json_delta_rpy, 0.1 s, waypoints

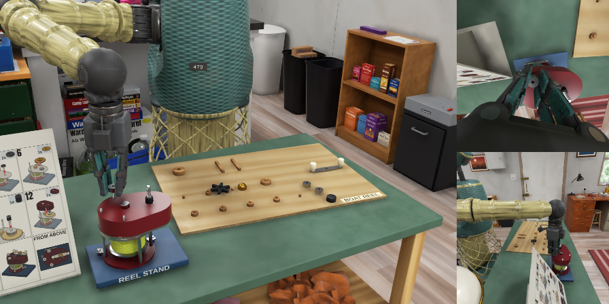R 912 -153 168, 1 -1 -100, 5 100 -1, 17. Camera 1755 49 631, -91 3 -42, 3 100 2

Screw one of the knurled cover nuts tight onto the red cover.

{"arm": {"position": {"x": -0.6, "y": -0.3, "z": -6.7}, "rotation": {"roll": -0.1, "pitch": 0.0, "yaw": -0.2}, "grip": 0.07}}
